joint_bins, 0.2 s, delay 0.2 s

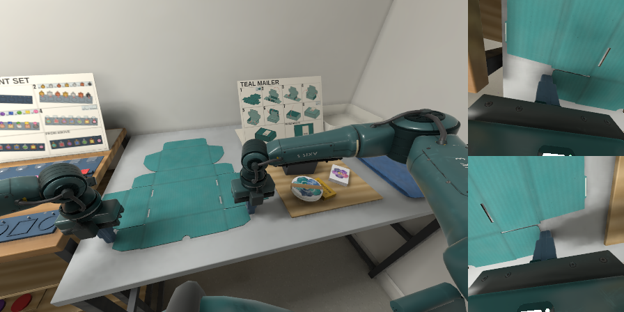R joints 91 39 -106 110 -95 76 -108, 414 -142 12, 0 -2 -100, -1 -100 2, 0. L joints 93 57 -107 113 -95 75 -124, 414 250 12, 1 1 -100, 0 -100 -1, 0. Torso joints 320. Base. Camera 113 -20 462, 78 -18 -61, -22 -97 0

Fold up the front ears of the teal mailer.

125 141 137 131 137 116 115 0 126 139 136 127 145 118 110 0 128 128 128 128
